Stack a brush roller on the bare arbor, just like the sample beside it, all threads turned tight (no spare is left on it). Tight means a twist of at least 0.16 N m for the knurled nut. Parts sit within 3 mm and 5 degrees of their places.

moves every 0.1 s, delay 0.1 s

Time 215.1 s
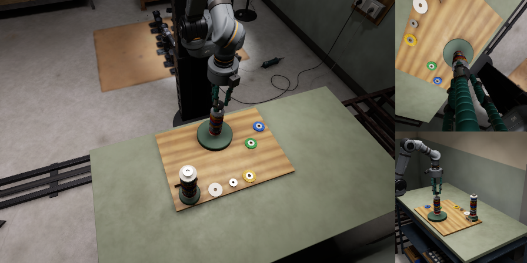C556 R519665395500600500400500492045e502564444

R500505500
R500505500
R500505500
R500504500
hold
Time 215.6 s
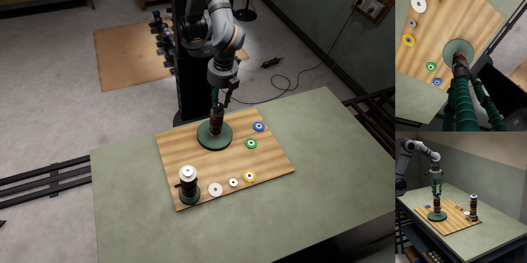C556 R519668395500600500400500492045e503564443

hold
R500505499
R500510499
R500510499
R500507499500500500510
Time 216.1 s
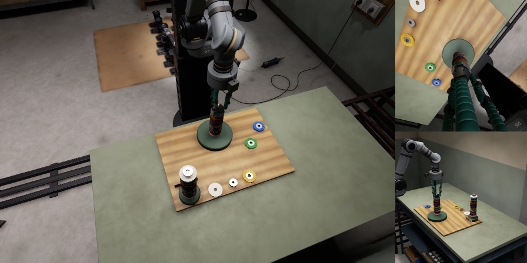C556 R519672395500600500400500492045e503565442

hold
hold
hold
R500500501
hold
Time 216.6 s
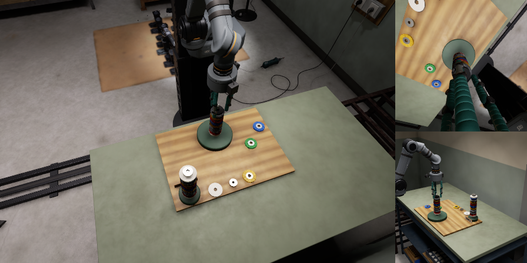C556 R519672395500600500400500492055e503565441

hold
R504487501
R511476503500500500512
R528481507
R545494511
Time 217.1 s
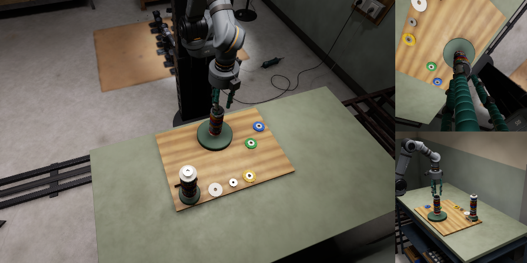C556 R524666396500600500400500493060e505564445

R552509512
R551520512
R545529512
R541534511
R538539509500500499500
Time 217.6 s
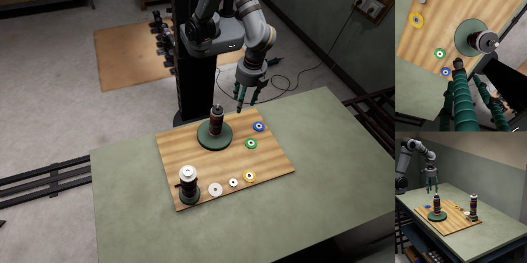C556 R548675402499600500400499492067e523567440

R536542509
R533544508
R531545507e534526485
R528544506e531528487
R524541506499501499500
